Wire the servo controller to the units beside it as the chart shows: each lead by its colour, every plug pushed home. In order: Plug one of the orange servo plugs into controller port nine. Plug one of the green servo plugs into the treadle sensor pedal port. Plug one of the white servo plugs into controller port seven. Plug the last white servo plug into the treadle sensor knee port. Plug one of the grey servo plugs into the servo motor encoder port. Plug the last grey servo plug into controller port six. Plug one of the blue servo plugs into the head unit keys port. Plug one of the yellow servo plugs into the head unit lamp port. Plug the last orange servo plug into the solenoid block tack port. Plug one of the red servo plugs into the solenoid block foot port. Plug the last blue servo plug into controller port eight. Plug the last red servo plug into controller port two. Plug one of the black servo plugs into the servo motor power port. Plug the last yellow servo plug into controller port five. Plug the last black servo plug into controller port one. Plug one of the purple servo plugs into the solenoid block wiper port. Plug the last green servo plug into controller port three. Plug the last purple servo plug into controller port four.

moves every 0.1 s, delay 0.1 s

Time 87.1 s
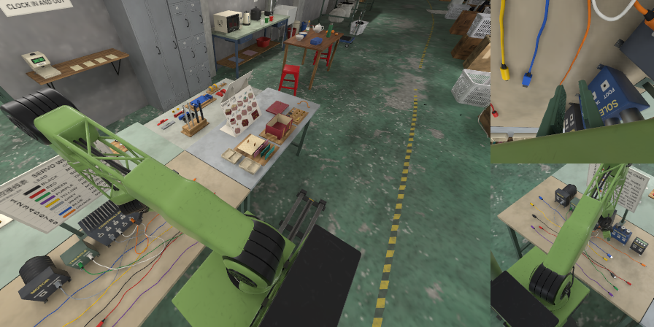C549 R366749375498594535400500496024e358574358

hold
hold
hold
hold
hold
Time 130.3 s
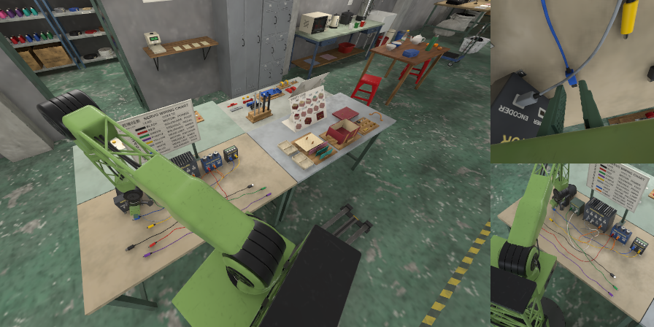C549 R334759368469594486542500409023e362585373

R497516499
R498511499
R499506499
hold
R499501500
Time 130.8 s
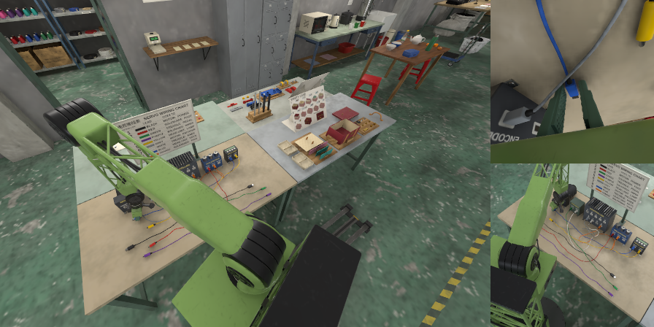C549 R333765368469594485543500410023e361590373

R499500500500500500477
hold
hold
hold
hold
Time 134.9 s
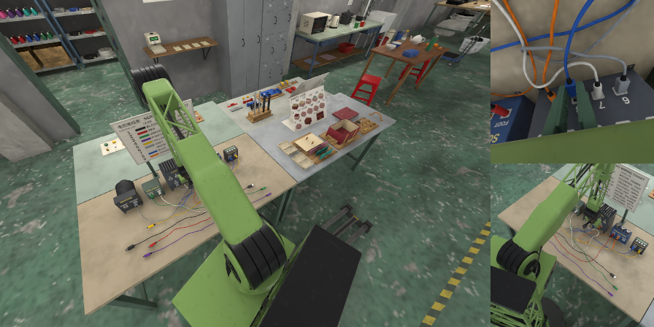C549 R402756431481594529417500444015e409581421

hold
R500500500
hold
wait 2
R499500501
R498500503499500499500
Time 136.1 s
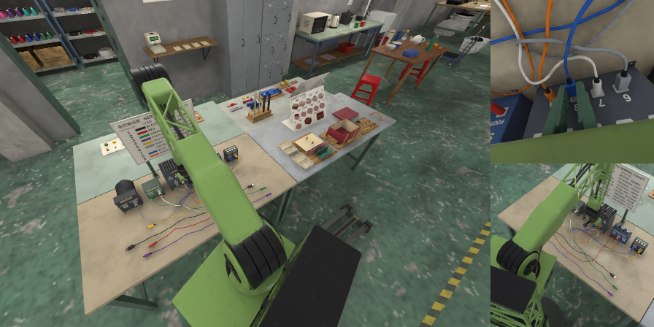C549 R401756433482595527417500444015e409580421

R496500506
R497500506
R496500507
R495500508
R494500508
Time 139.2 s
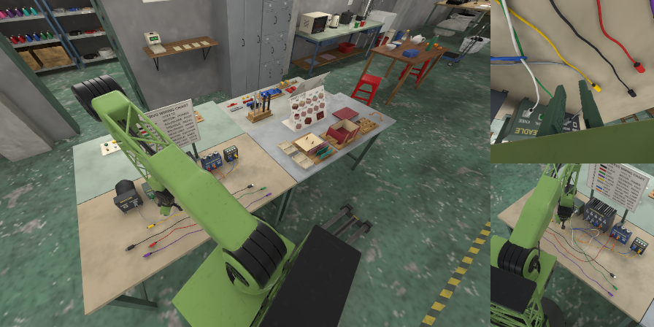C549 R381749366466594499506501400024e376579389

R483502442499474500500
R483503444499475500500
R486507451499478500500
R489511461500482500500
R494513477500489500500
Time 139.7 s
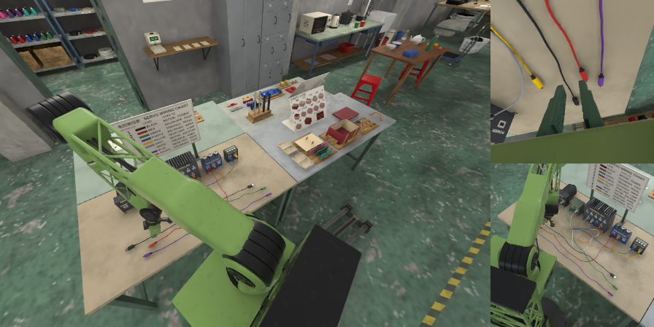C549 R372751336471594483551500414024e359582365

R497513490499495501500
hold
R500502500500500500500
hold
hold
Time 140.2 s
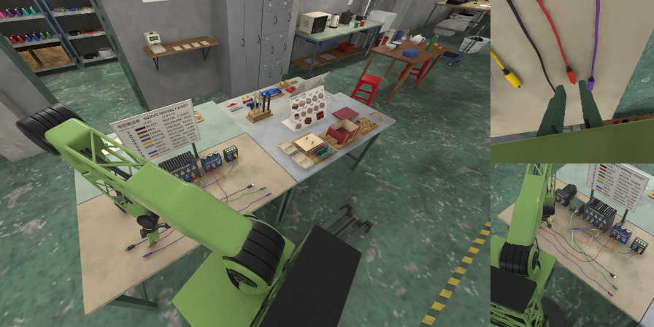C549 R371756330473594480560500420024e354587359

hold
hold
hold
R499504500500499500500
R499509500
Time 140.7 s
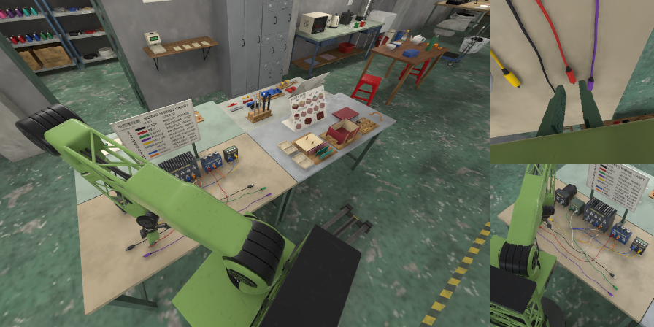C549 R371756330473594480560500420024e354587359

R499516500500498500500
R498520499500498500500
R497517499
R497511498
R498505499
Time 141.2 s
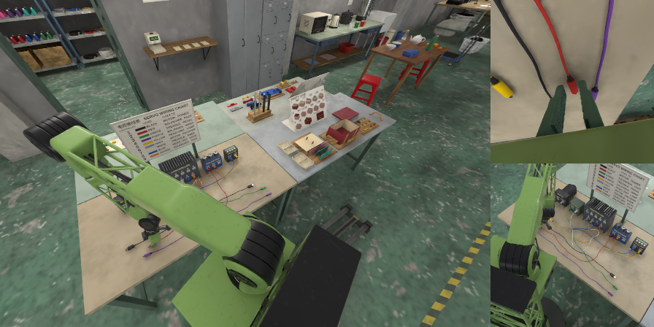C549 R370764329473594479562500422024e352595360

R499503499500499500476
hold
hold
hold
hold
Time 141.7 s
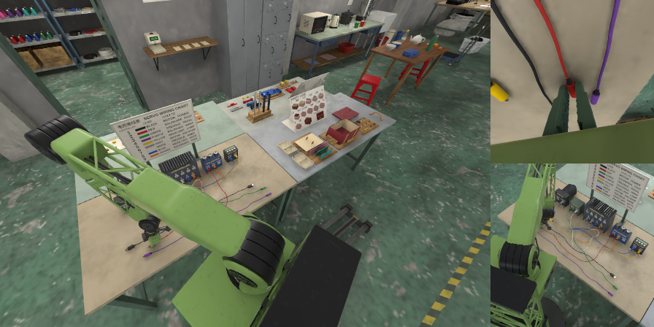C549 R369766329473594479563500422012e351597359

hold
R500499500500501500500
R501494501500502500500
R501487502500504500500
R503478508500508500500
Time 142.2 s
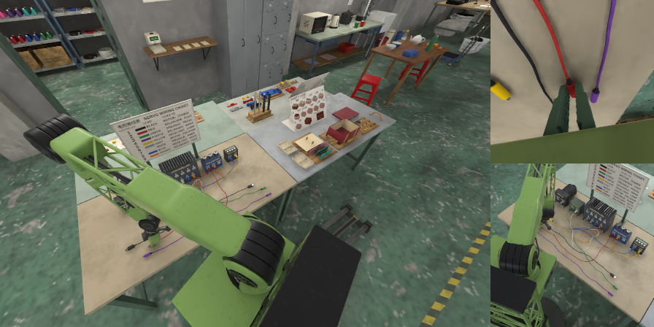C549 R369763329473594480560500420012e352594359

R506472517500513500500
R510475532499520500500
R513483545500524500500
R515488552500526500500
R515488553500527500500
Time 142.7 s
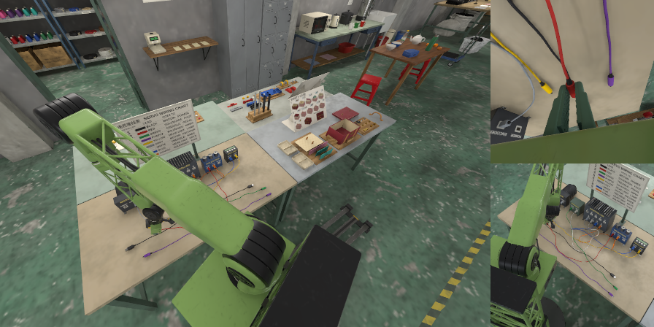C549 R375752348467594490527499404012e364583374

R515488553500527500500
R515489554501527500500
R515488554501527500500
R515488553500527500500
R516488553500526499500
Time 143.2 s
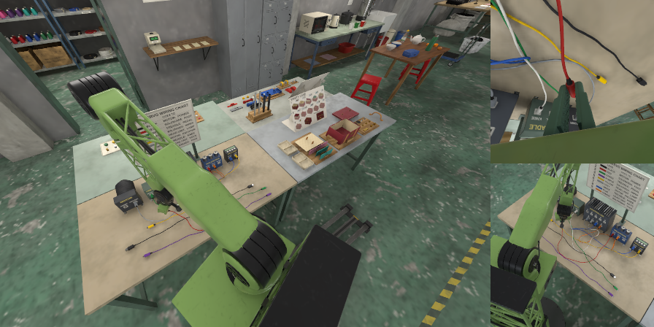C549 R382746374466594506481499402012e378576390

R516488553501526499500
R515488553501527500500
R515489553501527500500
R515489553500526500500
R512492551500525499500
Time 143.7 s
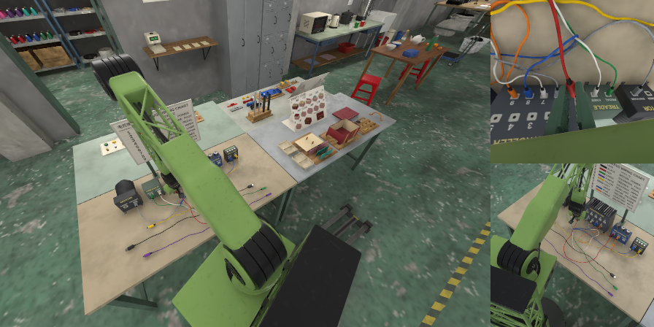C549 R391739406474594522433499426012e397565404

R502501545501521499500
R492509535501515500500
R489509524500508500500
R491504515
R496501507
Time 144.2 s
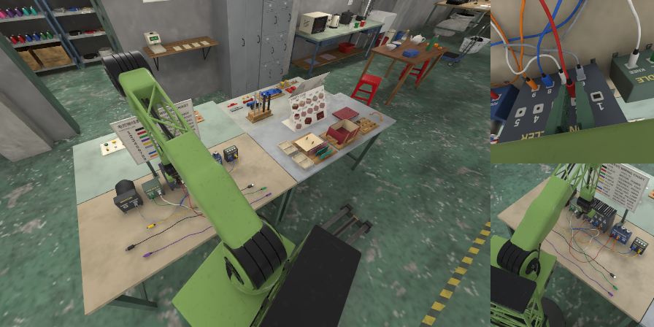C549 R389741423481594528417499444012e400566407

R498500502501500500500
hold
hold
hold
hold
R500501501499500499500
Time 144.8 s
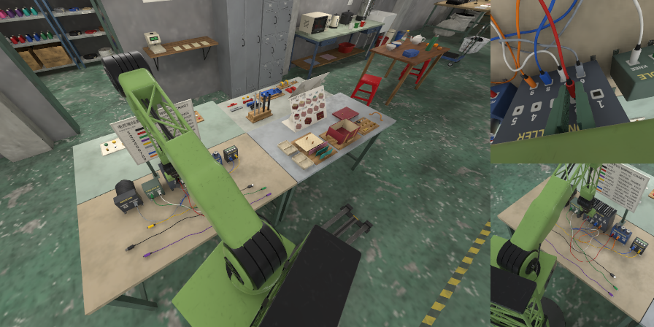C549 R389741424481594529417500444012e400566407

R499501502498500499500
R498500503
R498500504
R497500504
R497500504
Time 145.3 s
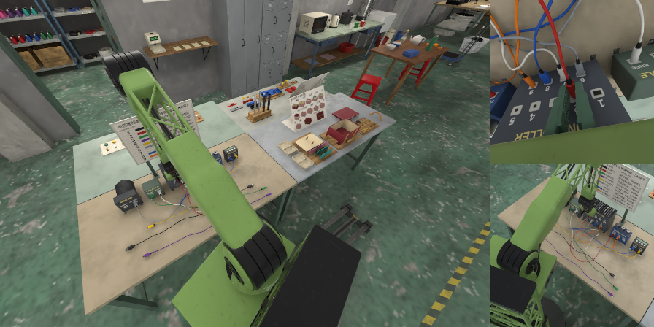C549 R388741425482595527417500444012e401566407

R497500505
R496500505
R495500506
R495500507
R494500508
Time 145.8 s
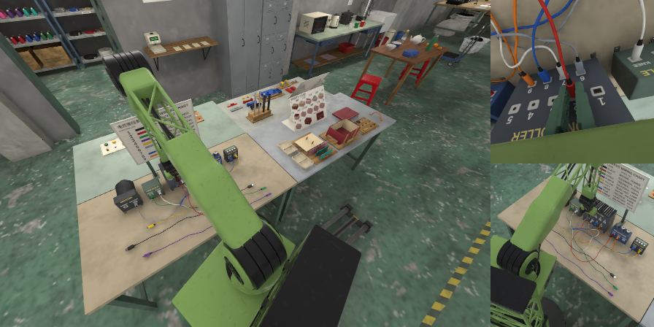C549 R387741427482595526417500444012e401566408

R495500506
R495500506
hold
R500500501500500500500
R500500501501500501500
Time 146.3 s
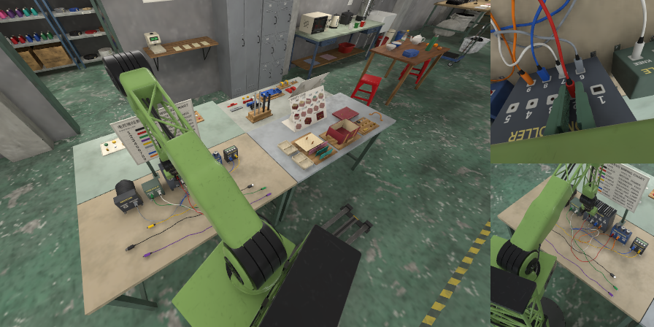C549 R387741427483595526417500444012e401566408

hold
hold
hold
hold
R500500501501500500512
hold
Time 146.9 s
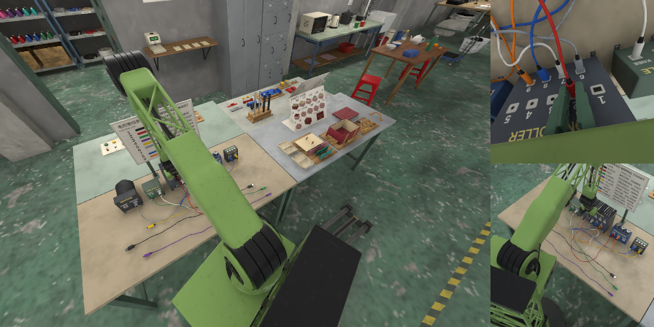C549 R387741427482595526417500444012e401566408

hold
hold
R500499499
R501494498
R502488495501499500500
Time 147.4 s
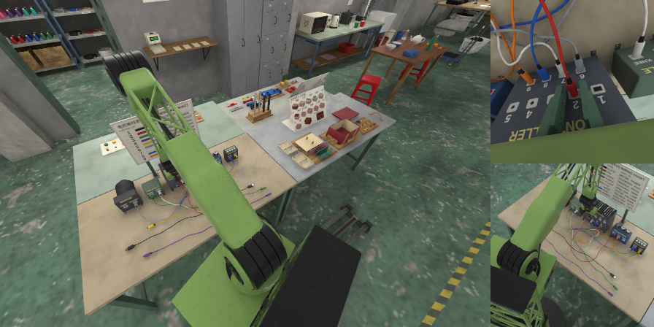C549 R387741427482595527417500444024e401566407

R501479487501497501500
R496473477501493501500
R486477461501484501500
R476486449501477500500
R472494443500474500500
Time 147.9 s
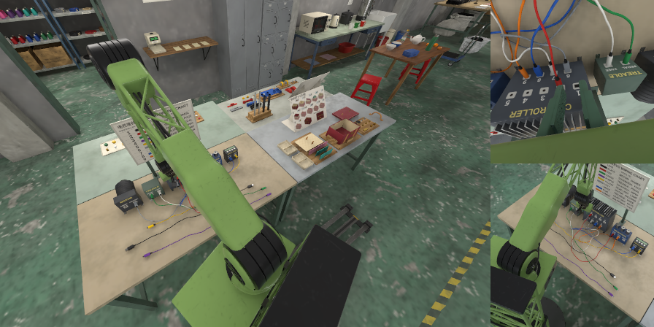C549 R383730414476594525428500431024e399555400

R471496442499473500500
R472499442499473500500
R471502442500473500500
R472507441500473500500
R472511442500473500500
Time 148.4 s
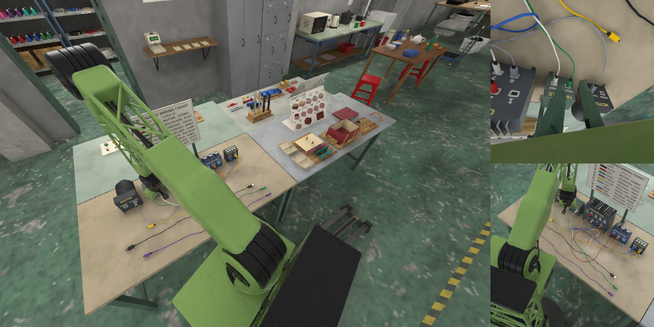C549 R367730379467594510475501403024e380555379

R472517443499473500500
R472521443499473500500
R473524444499474501500
R474525444500474501500
R475526445500474500500
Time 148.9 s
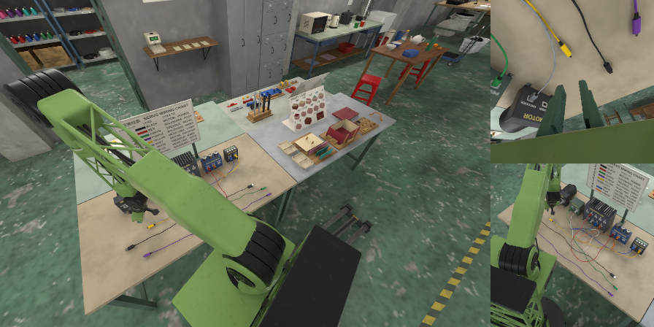C549 R353739351466594494520501402024e365564363

R475525447499476500500
R479526455499480500500
R485525467500484500500
R491521481500491500500
R497515492500497500500
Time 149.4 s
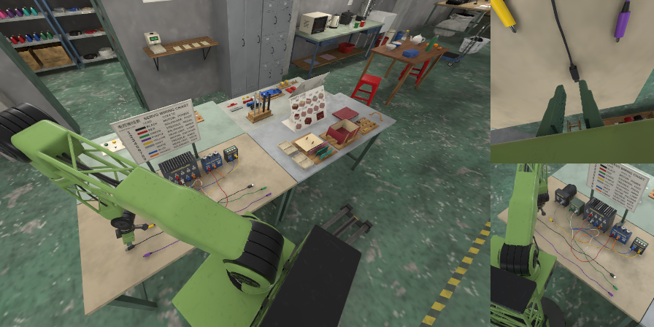C549 R343754327471594482555501417024e350580343

R499508498
hold
hold
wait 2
R500504500
R500509500499500500500
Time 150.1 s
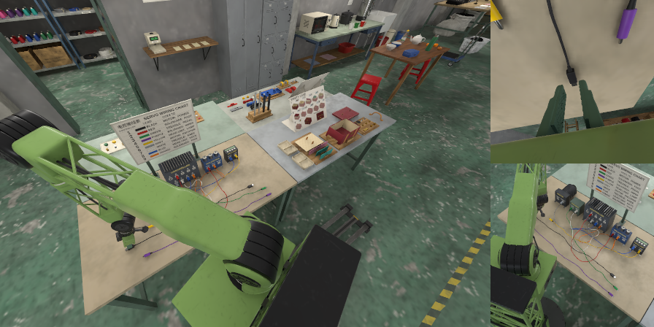C549 R342756326471594482556501417024e349582343

R499515499499501500500
R498519498
R497516498500501500500
R498511499
R499506499
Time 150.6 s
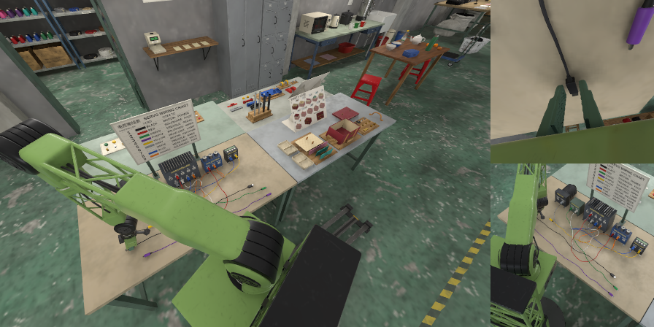C549 R341764326471594481554500416024e346591343

R499503499500500500476
hold
hold
hold
R500499500
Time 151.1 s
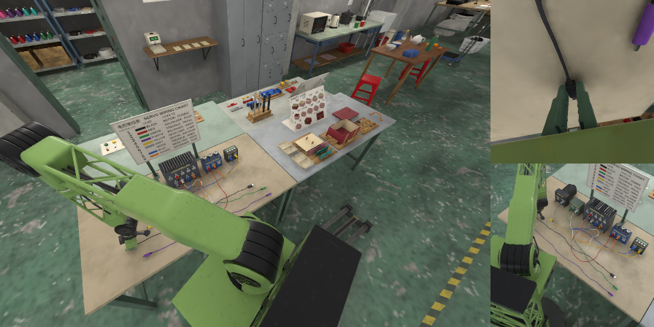C549 R341765325471594481554500416015e346591342

R500495500500501500500
R501488501500503500500
R501479504500508500500
R499474509500513500500
R495481516500518500500
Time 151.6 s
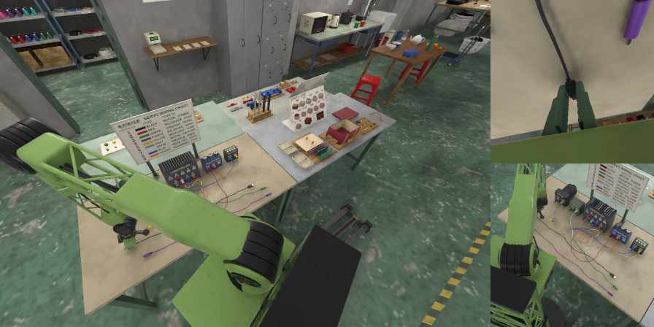C549 R341760326470594483549500413015e347586342

R491490522500522500500
R489496525500525500500
R489497526500526500500
R489497526500525500500
R489497527501525500500
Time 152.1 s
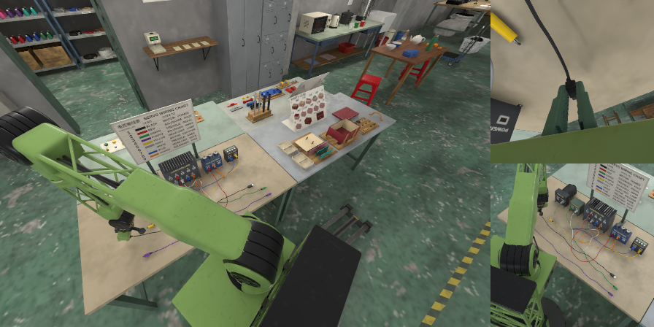C549 R337754338466594496510499400015e350580344

R489497527501526500500
R489498526500526500500
R489498527500525500500
R490497527501525500500
R490497526501525500500
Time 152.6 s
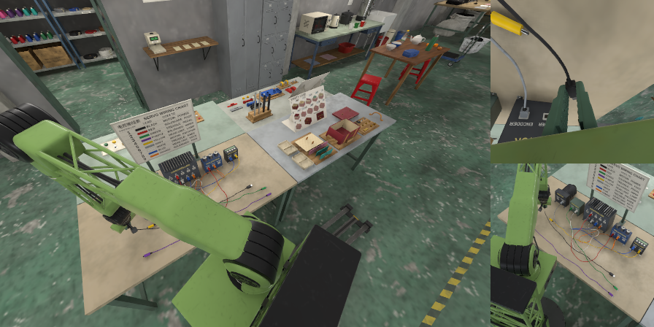C549 R331753352468594512463499407015e351578345

R490498525500525499500
R489499526500525500500
R488501527501524500500
R486508527501519500500
R485513526500513500500
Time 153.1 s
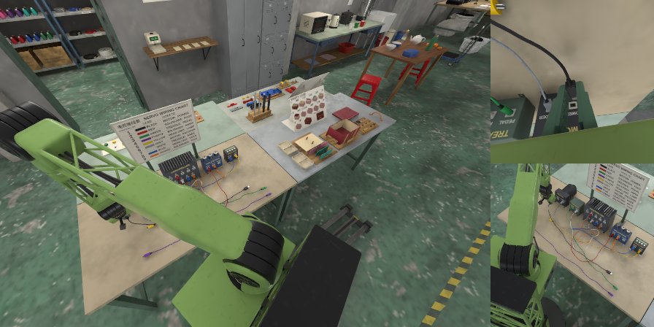C549 R324753368478594526422499437015e351580347

R488509521500507500500
R491503513
R496500506
hold
hold
